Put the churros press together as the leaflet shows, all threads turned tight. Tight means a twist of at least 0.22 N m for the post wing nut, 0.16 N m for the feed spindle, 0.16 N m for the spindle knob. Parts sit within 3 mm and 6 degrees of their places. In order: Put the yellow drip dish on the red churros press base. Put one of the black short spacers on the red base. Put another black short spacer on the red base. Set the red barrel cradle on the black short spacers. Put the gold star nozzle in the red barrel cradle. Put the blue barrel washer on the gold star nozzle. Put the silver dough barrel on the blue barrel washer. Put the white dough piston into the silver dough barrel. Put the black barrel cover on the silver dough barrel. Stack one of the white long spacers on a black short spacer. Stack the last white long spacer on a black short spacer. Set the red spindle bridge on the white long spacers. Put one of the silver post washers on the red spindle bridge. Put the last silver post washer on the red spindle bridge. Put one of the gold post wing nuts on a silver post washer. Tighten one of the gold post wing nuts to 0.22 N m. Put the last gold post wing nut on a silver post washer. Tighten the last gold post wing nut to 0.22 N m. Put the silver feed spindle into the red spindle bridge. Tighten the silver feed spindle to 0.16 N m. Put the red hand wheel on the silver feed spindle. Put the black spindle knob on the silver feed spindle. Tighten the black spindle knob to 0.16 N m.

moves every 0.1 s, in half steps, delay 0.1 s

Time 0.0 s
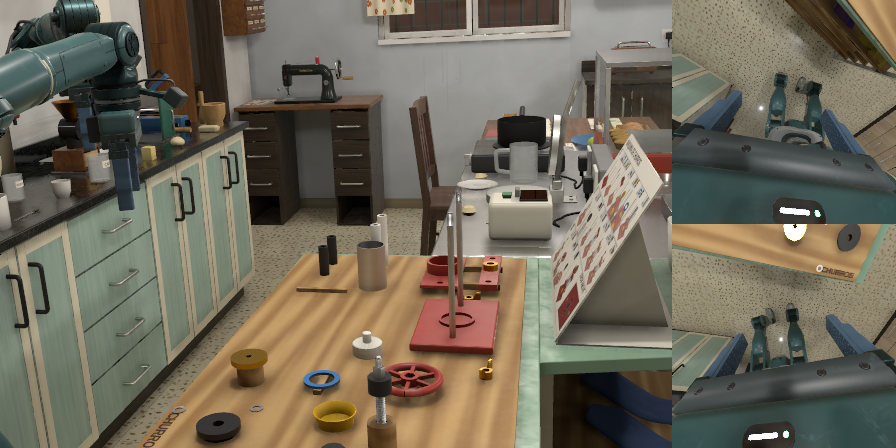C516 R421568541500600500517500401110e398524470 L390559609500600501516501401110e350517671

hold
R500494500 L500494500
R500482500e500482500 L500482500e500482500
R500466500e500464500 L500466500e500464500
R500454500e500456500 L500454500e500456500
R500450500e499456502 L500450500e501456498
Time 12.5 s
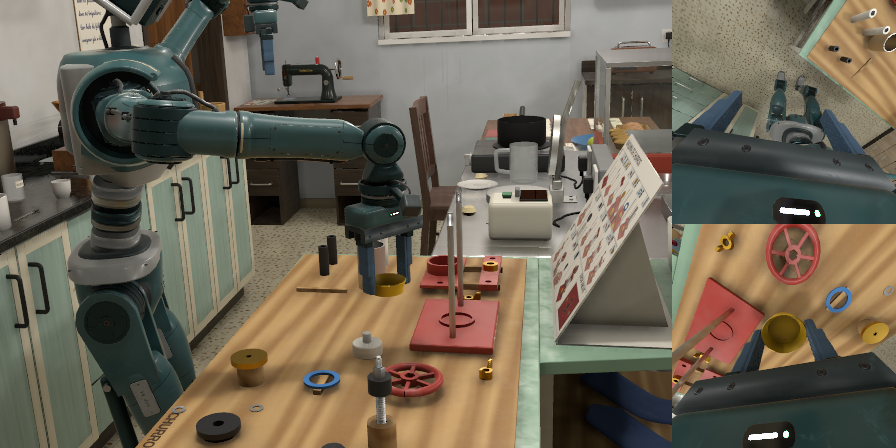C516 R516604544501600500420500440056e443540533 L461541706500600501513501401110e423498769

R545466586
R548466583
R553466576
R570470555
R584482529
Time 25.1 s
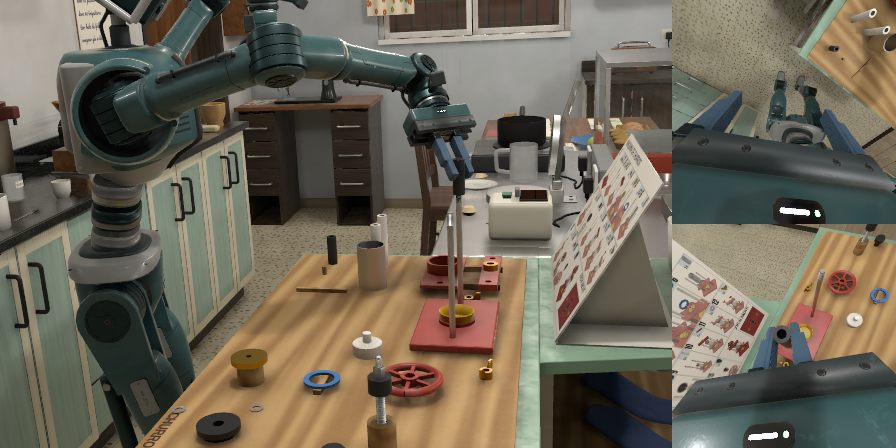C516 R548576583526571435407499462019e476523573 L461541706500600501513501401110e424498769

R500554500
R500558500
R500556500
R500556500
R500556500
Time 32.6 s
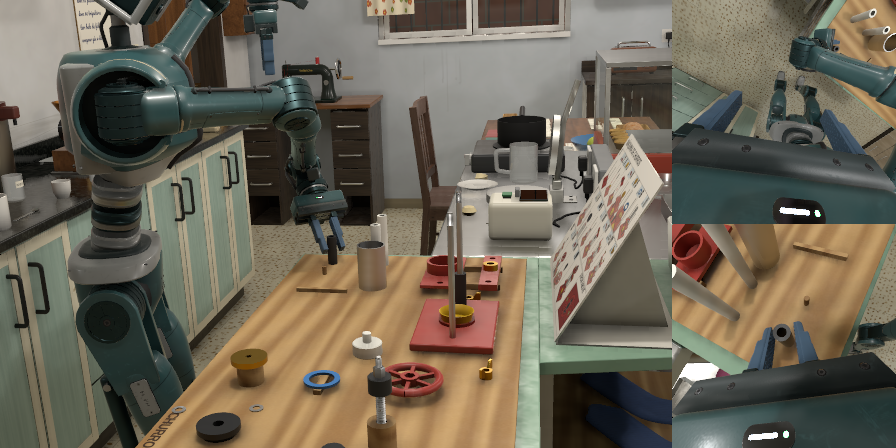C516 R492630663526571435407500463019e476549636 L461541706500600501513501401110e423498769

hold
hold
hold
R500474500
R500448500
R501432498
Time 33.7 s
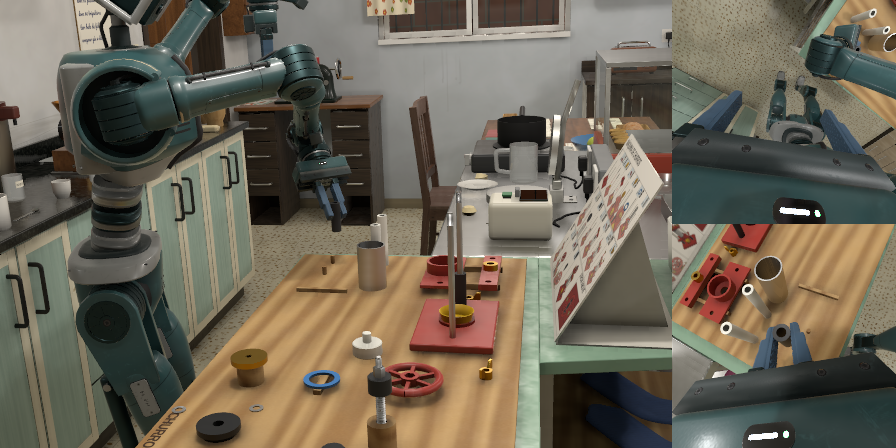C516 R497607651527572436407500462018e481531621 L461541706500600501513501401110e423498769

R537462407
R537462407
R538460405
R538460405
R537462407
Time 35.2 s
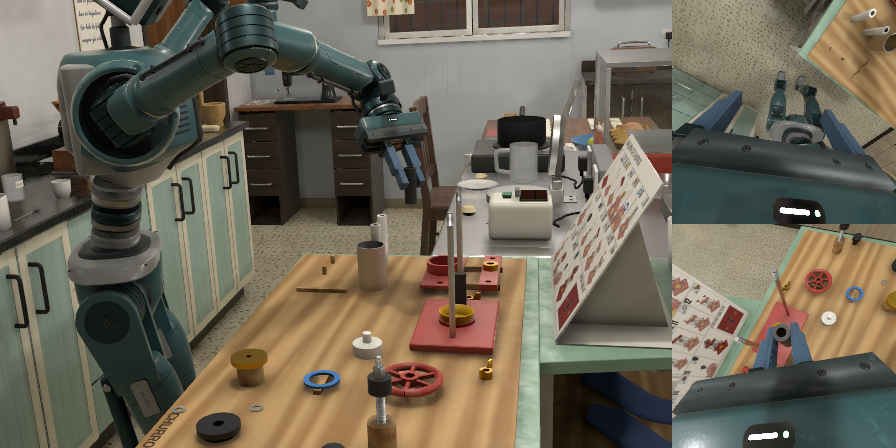C516 R529575575526571435407500462018e465515559 L461541706500600501513501401110e423498769

R537462407
R537464407
R537470413e485522474
R525498439
R512526468
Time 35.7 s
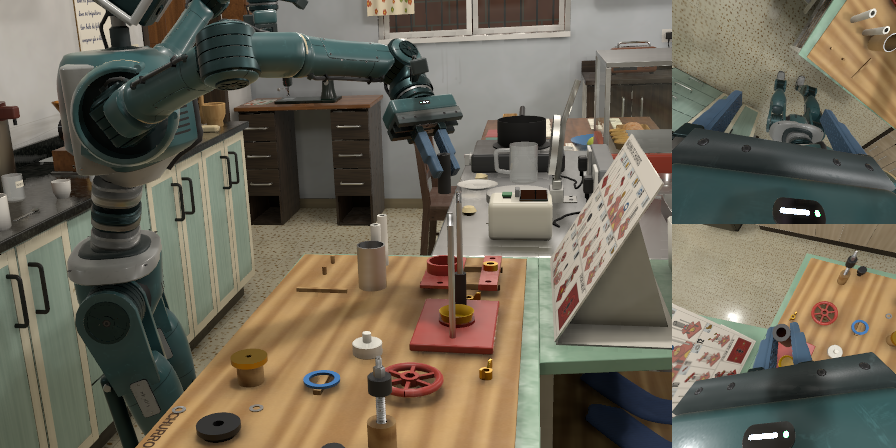C516 R539568552526572435407500463018e460521550 L461541706500600501513501401110e423498769

R505524489
hold
hold
hold
hold
R500510500
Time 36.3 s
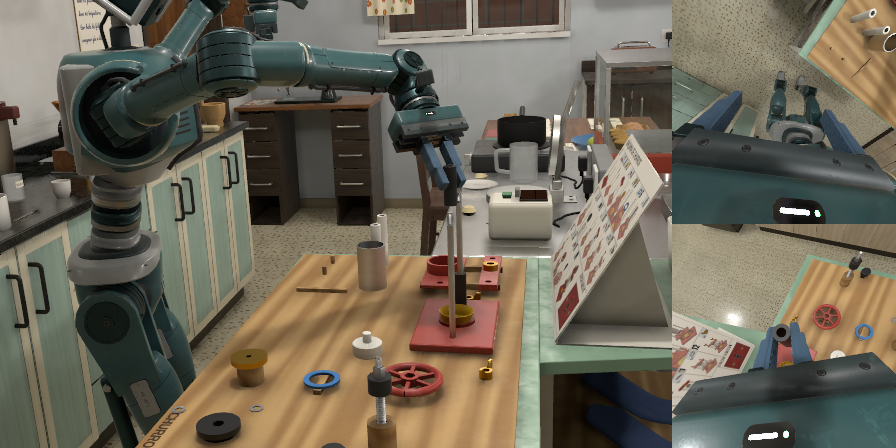C516 R540571550527571435407500462018e460522550 L461541706500600501513501401110e423498769

R498518499
R498520499
R499516502502500501500
R499510502
hold
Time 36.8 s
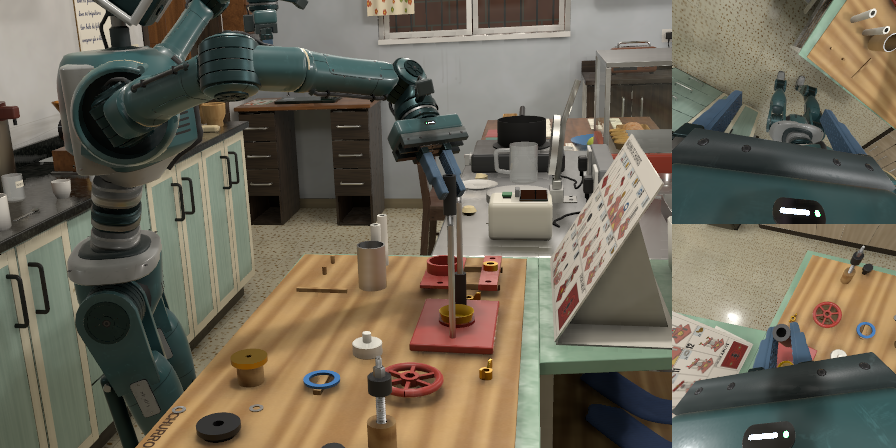C516 R539576551526572435407500462018e461524549 L461541706500600501513501401110e423498769

hold
hold
R500520500
R502542501e507522499
R502554501e508532497
R500556500e508532497
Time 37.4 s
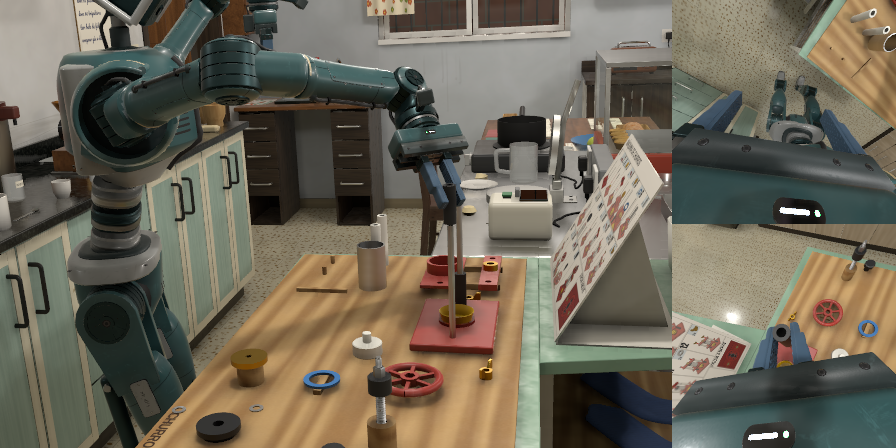C516 R540581551526572435407500463018e462528549 L461541706500600501513501401110e423498769

R500558500
R500558500
R500558500
R500556500
R500556500
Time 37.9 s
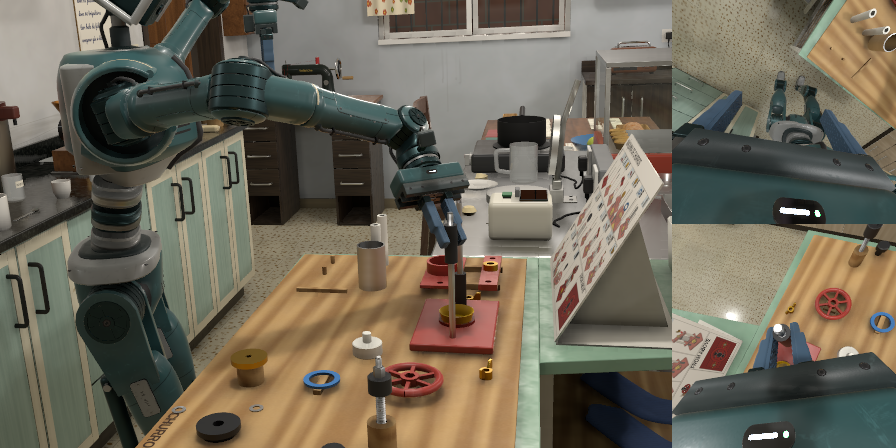C516 R540596551526572435407500463018e464533550 L461541706500600501513501401110e423498769

R500556500
R500556500
R500558500
R500556500
R499556502e508536506
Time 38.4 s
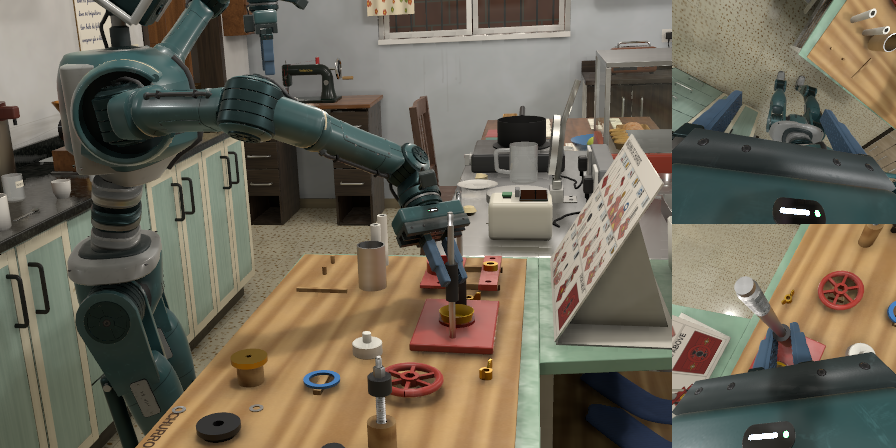C516 R540613551526572435407500463018e467541553 L461541706500600501513501401110e423498769

R500552500
R500548500
R500534500
R500522500
R500512500
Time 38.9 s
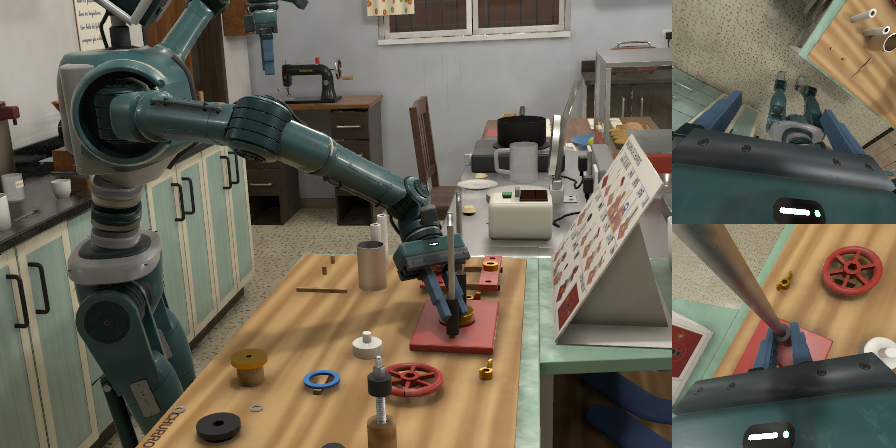C516 R540625551526572435407500463018e469548555 L461541706500600501513501401110e423498769

hold
hold
hold
R500502500500500500517
hold
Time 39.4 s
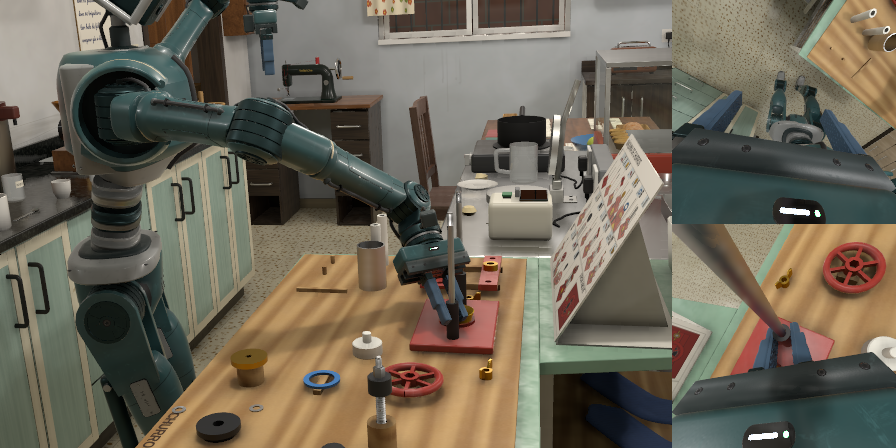C516 R540626551526571435407500463025e469548555 L461541706500600501513501401110e423498769

hold
hold
hold
hold
R493490521
R485476539
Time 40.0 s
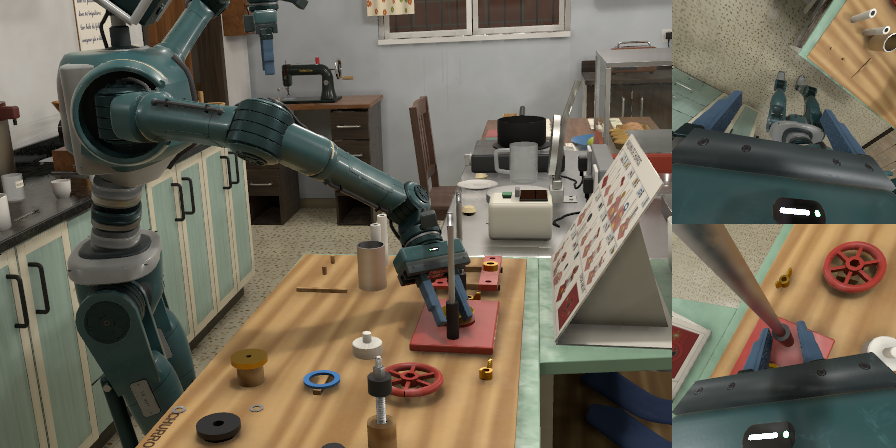C516 R540626551526571435407500463035e469548555 L461541706500600501513501401110e423498769

R484464545504496502500
R483460543507492503540
R470464543513482506540
R456472555519472511540
R461486572524468515540
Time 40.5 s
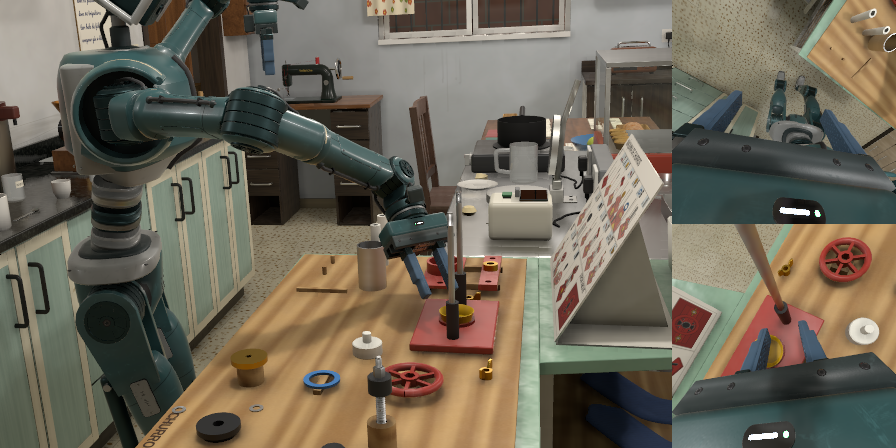C516 R533617563530577443412500453049e464542549 L461541706500600501513501401110e423498769

R478498593522466519535
R507504602519466522500
R528504604519466522500
R538504602517468521500
R538502602517470521500
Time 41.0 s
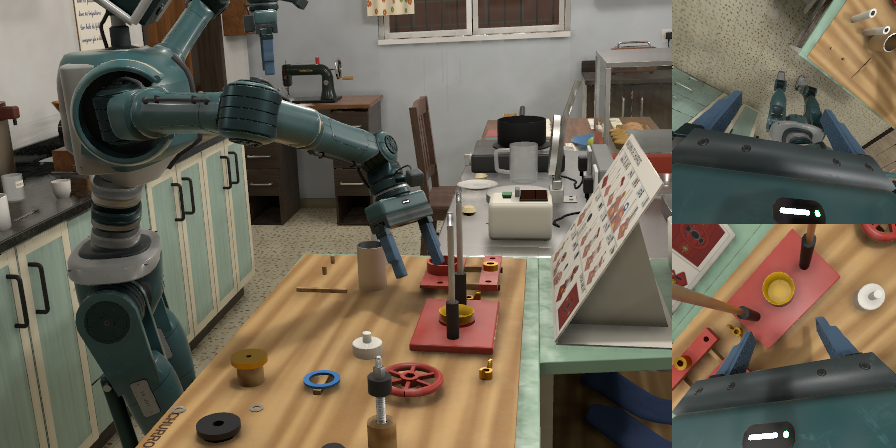C516 R532616589528591469431497428088e470541556 L461541706500600501513501401110e423498769

R537502604516470523500
R537502604517468521500e544508572
R536500601517468521500e537506574
R535502599517468521500
R534508592515470520500
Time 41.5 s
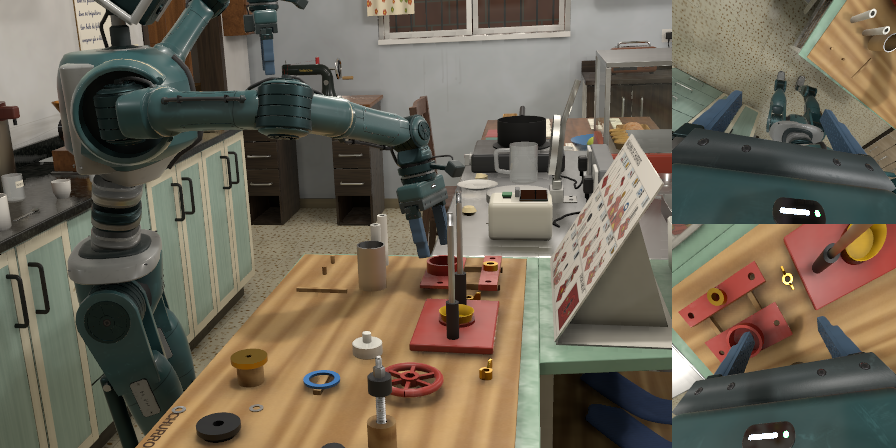C516 R541616617515598489456497410088e480544576 L461541706500600501513501401110e423498769

R528518580515470520500
R516528549511476516500
R504530520505484509500
R500520504503492503500
hold
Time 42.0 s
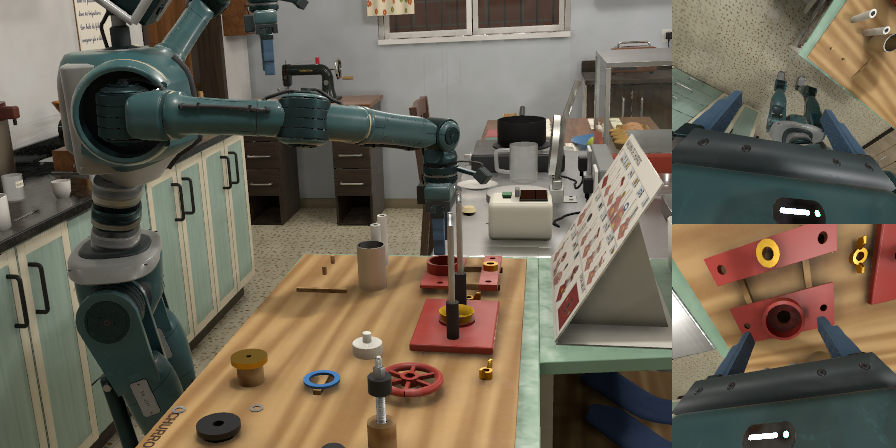C516 R545622632501600501477501403088e484551591 L461541706500600501513501401110e423498769

R501500498500500500500
hold
hold
hold
R501516498
R503530497499500502500
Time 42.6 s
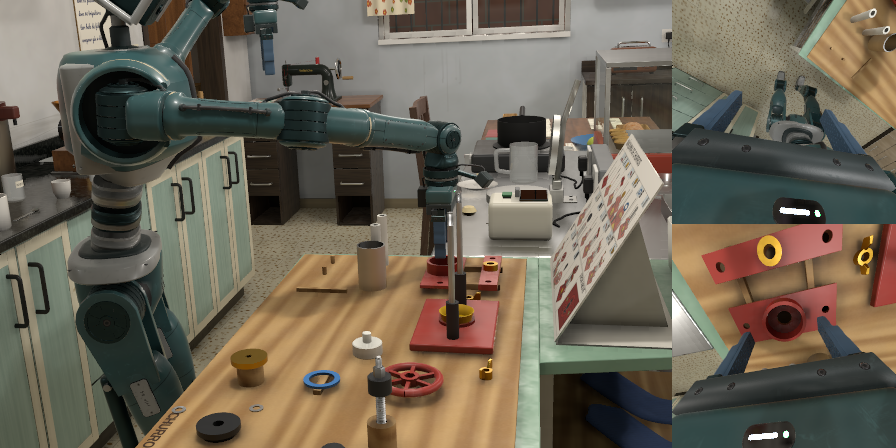C516 R545622632501600501477501403088e484551591 L461541706500600501513501401110e423498769

R503538499
R500536500
R498528499
R500520500
hold
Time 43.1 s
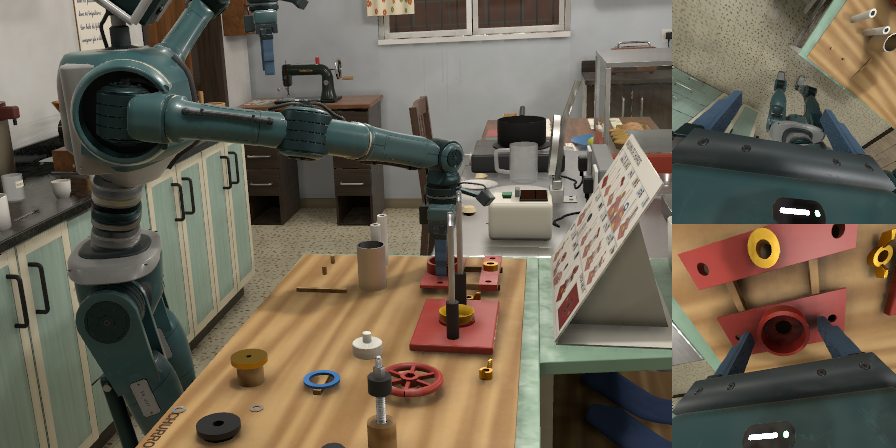C516 R546632631500600500477500403088e484557594 L461541706500600501513501401110e423498769

R500502500
R500500500500500500467
hold
R500500500
hold
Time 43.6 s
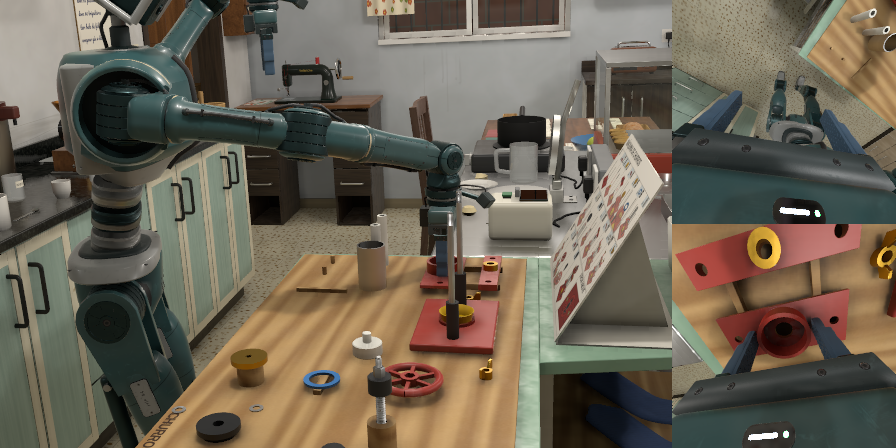C516 R546632632500600500477500403067e484557595 L461541706500600501513501401110e423498769

hold
hold
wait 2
R500476500
R499450497
R494428489
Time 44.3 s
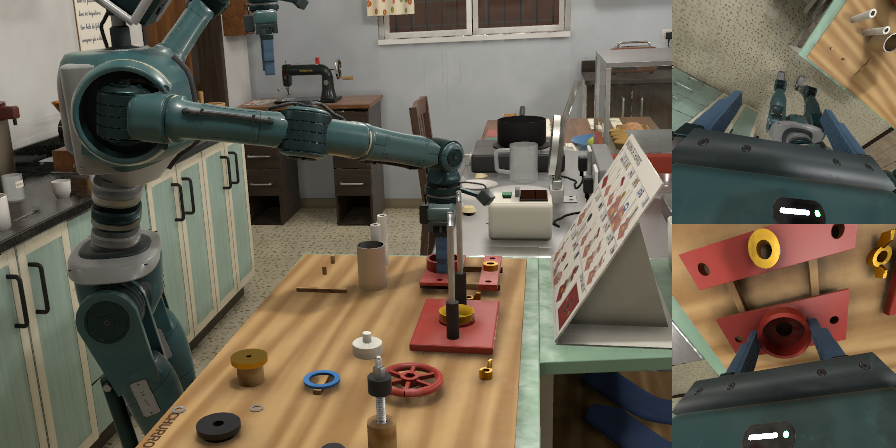C516 R546627631500600500477500403066e484554593 L461541706500600501513501401110e423498769

R485420474
R476424452
R466434434500500500500
R460438423
R459438425
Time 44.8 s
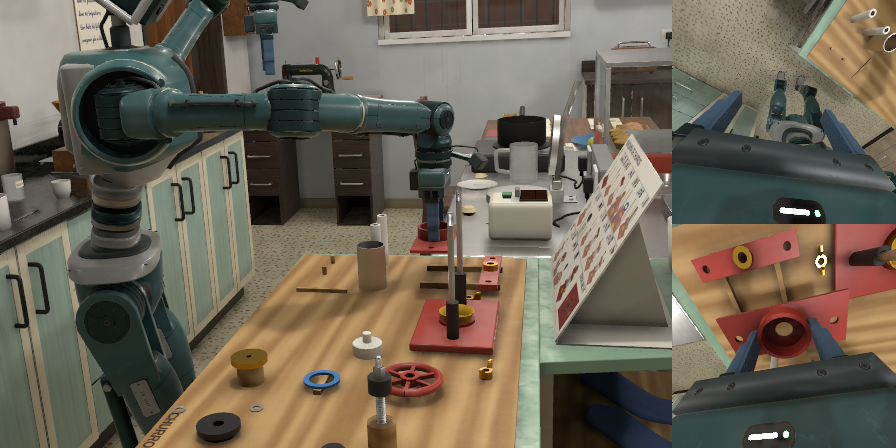C516 R539608617501600500477500403066e479543572 L461541706500600501513501401110e423498769

R459438425
R461438426
R463438426
R463438426
R461440426
